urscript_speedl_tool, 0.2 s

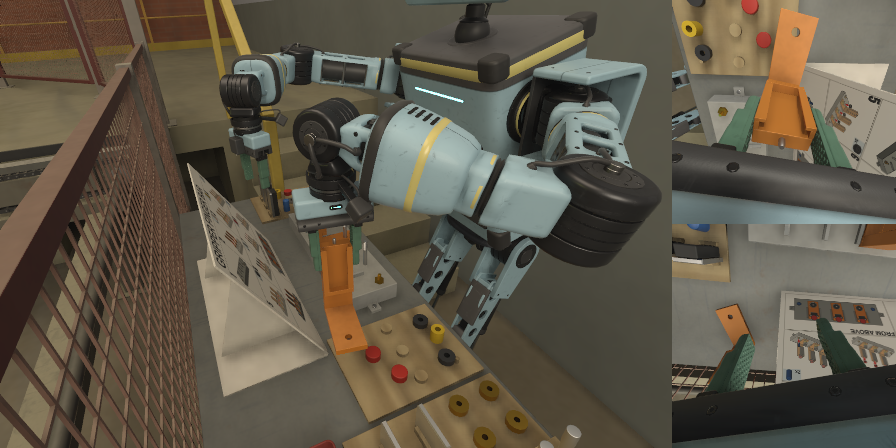R -212 358 814, 1 100 0, 67 -1 -74, 66. L -14 345 457, 1 100 0, -98 1 -20, 50. Base. Camera 546, -2 52 85, 100 4 0

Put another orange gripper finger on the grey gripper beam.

speedl(in_tool([-0.070, -0.217, 0.046, -0.02, 0.02, -0.39]), a=5) # right
rq_move(102) # right
speedl(in_tool([-0.153, -0.037, -0.035, 0.00, 0.02, -1.64]), a=5) # left
rq_move(162) # left
set_base([0.000, 0.000, 0.00])
